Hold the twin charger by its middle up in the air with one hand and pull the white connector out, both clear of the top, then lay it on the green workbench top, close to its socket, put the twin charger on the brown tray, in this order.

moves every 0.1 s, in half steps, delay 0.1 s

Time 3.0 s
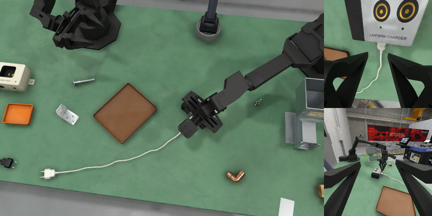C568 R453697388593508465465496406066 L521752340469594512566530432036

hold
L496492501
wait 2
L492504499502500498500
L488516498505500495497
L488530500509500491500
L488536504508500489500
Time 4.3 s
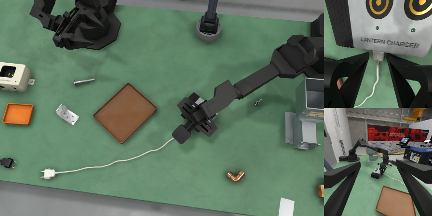C568 R453697388593508465465496406066 L520763341480596517570527433033

hold
L494486499498500502500
hold
hold
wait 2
R506502489485496510500 L488444500497498509500
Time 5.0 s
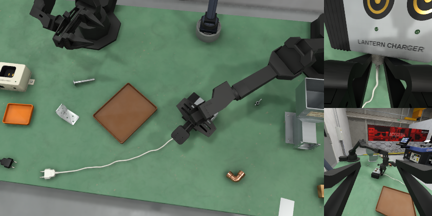C568 R453697388593508465465496406066 L520765342481597518570526433016

R513512480471492523500 L482404503496494517500
R522520472461488534500 L479376505499486520500
R526522470459488537500 L471354508502476526500
R528524469459486539500 L459348508506464529500
R527524468457486537500 L453360507513452530500
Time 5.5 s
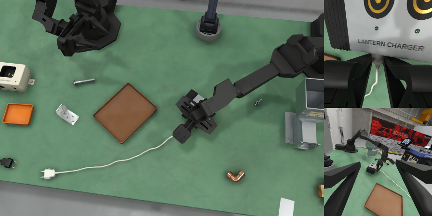C568 R456701385593517468473473408066 L519759343477595519574530440016

R527524468457486539500 L451384511518446528500
R527522468457486537500 L453396513522444525500
R528520469457486537500 L454402515524444523500
R528520469457486537500 L456404517524444523500
R530520469455486539500 L452404517524442523500
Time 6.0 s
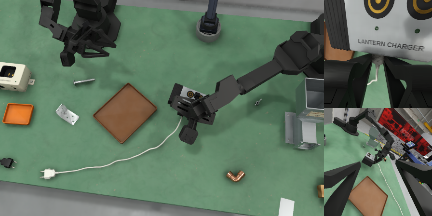C568 R461707380590531470492444417066 L512752345463590523587542476016

R530522469455486539500 L450400518524442525500
R528522469455486537500 L450396518524442525500
R528520469457486537500 L452394517524444525500
R527520468457486537500 L454394517524444523500
R527518466457486537500 L454394515524444523500
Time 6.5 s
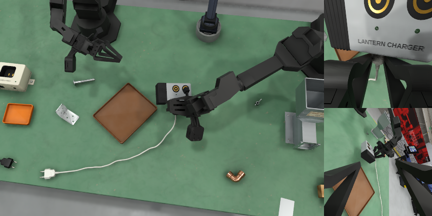C568 R466713375583545468516425436066 L505749348449584521586547520016

R527518466455486537500 L454394515524442525500
R527516468455486537500 L454394517524442525500
R525514468459488535500 L454394517524442525500
R524512470462488532500 L458394517522444523500
R522508472468490527500 L462394514518452524500
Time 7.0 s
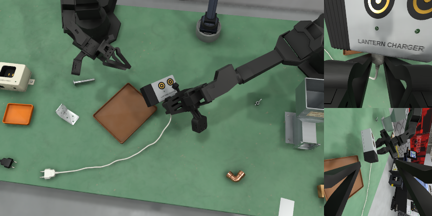C568 R471718370574555462541418461066 L497746351438577514567543560016

R520504475471492523500 L469394511513460522500
R515500479478494515500 L477398506507474521500
R512496484 L484402502501484518500
hold
R505490491494500501500
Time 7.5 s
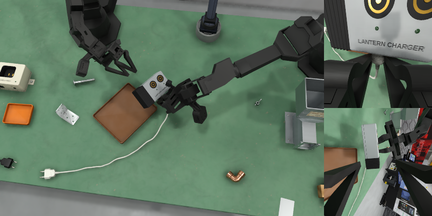C568 R474721367569559457553419474066 L493744352433574507551538577016

R503490491
hold
R503494493
R512512496
R520534499498498500500
R527554502
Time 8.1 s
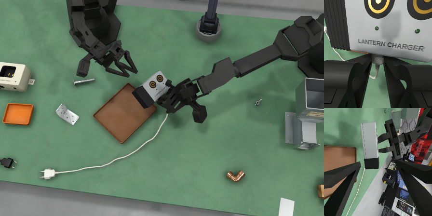C568 R475721367569558456553419476066 L493744352434574507551538577016

R530562499500498500500
R535552489
R541540476498500498500
R544534471
R546530467
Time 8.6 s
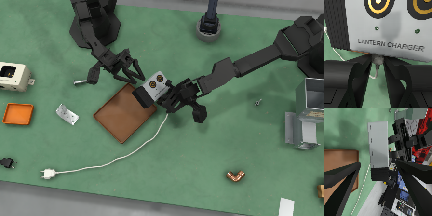C568 R481731366569558457554419477066 L493744352433574507551538577016

R547526464
R547526464498500498490
R542522469
R534516473
R523510480498502498500
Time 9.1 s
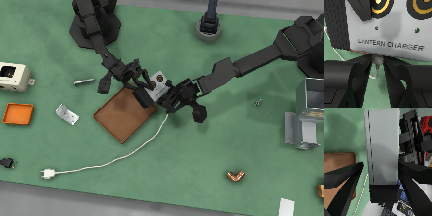C568 R488738361570558457554419478056 L493744352434575507551539577016

R514502486498502498460
R509498491498502498460
R503500493498500500460
R501502494498500502490
R501500496498500502490
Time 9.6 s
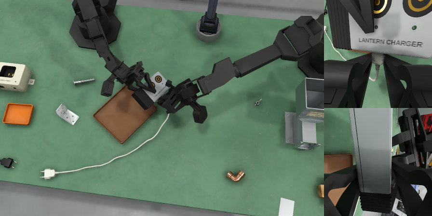C568 R490739359570557456553418478041 L494744352434575506551539577016

R501500496498500502490
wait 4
R494484501496500499500 L500416490
R489470508493500497500 L509428478494498515500
R487466510 L516434471
R485462510 L520440460
R483462509 L526448445
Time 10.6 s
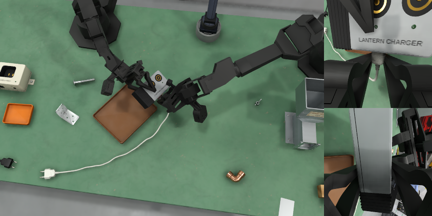C568 R490738361570557457553418478041 L494744353432573508551539577016

R481464507 L531458435
R479464507 L537464426
R479462507 L542468419
R487462508 L533460436
L514450472
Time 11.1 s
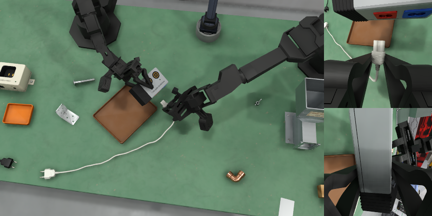C568 R488737362570557457553418477041 L499748345433574506550540577016

hold
R498470502 L499432492
L497430494
L497428494494500511500
hold
hold
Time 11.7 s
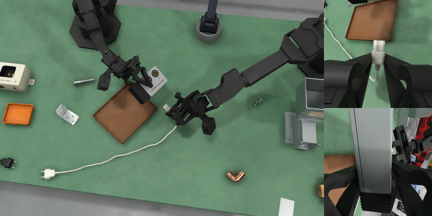C568 R487736363570557457553418478041 L501750344433574506550539577016

R485496478504502497500 L488468500483512496500
R469522456512504500500 L480504503473524482500
R456538436520506501500 L473528508463534471500
R452544426523508503500 L475556512460536466500
R453538428521506503500 L479556509466530473500
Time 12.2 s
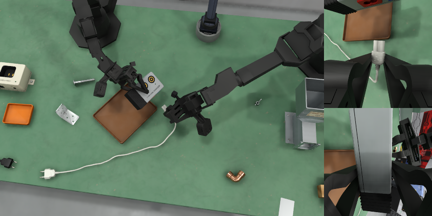C568 R483741358568561460553421470041 L499753344442581503563542565016

R453532432518506501500 L483550507473522484500
R458524440514504502500 L486542504483514493500
R466514447512504500500 L490532502
R478502461 L492512499494504501500
L491498497
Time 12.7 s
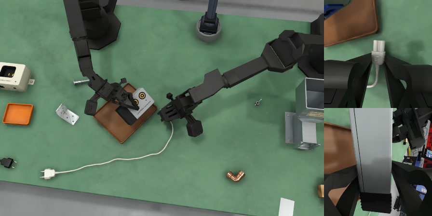C568 R475749348565568466554427457041 L497764345452588499575542551016

hold
hold
R500500490 L496498499498502502514
R498514490496502501500 L496496499498500502518
R499524492498502500500 L496488499498500502500
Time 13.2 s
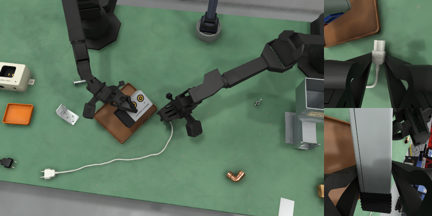C568 R474750347565568467554428457041 L497764345451587498575543551022

R497528494 L500476502498500502511
R500524500500502502500 L507442503499500504500
R500518500 L512406502497500509511
R502514500 L524378500
R504514499500502500500 L536356495498500510510
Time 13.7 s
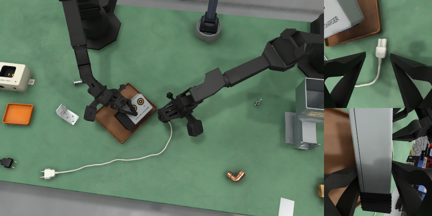C568 R473756346564569467555429457041 L498762345451587498575543551047

R506514499 L551342488
R506514499 L565346486496500513510
R504512499 L575354489496500511500
R504508499500500500500 L578362492
R504506499 L570372493
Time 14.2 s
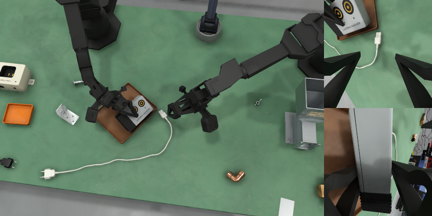C568 R474759346563570467555429456041 L509747344451587499575543551066

R504504499 L558386495
R504504499 L538406496
L520424499495500509500
hold
hold
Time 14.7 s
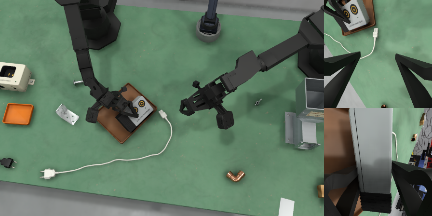C568 R474759346564570467555429456041 L518738343451587498574543551066

R505488493498500502512 L502444500
R508472487497500505525
R508460487497500507500
R506446485495500507500
R495452497495500507500
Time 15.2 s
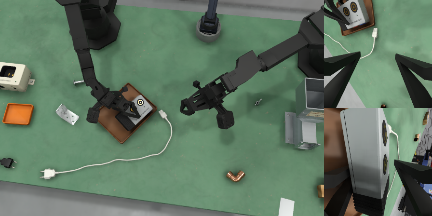C568 R474760347562572469557432453065 L518738344451587499575543551066

R487460506497500507500
R480470513
R474476518
R472478518
R474478518
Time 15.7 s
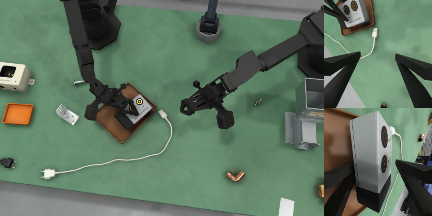C568 R471759350558576471560436452066 L518738344451587499575543551066

R474476516
R474474518
R474474518
R475472520493500497500
R473462520
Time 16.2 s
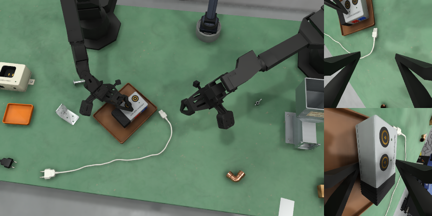C568 R466760354558576471560436452066 L518738344451587499575543551066

R471444521
R466412513
R465382507490500500500
R466364503490500500500
R469356497
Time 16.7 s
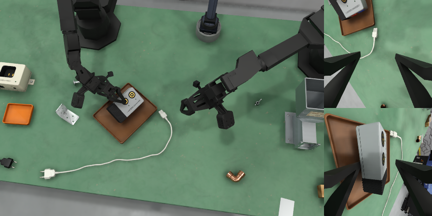C568 R460752359559576472559436451066 L518738344451587499575543551066

R475366498
R480386499
R486414500
hold
hold
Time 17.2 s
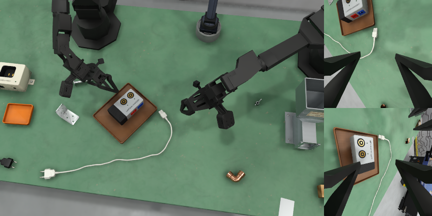C568 R456734360559576471559435452066 L518738344451587499575543551066

hold
hold
hold
hold
hold
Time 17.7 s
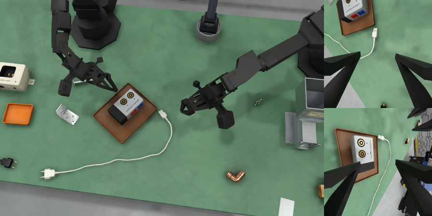C568 R456734360559576471559436452066 L518738344451587499575543551066

hold
hold
hold
hold
hold
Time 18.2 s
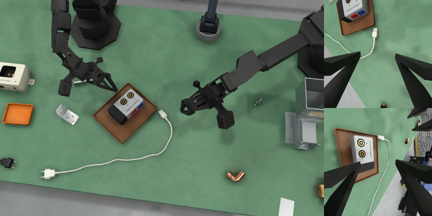C568 R456734360559576471559436452066 L518738344451587499575543551066

done
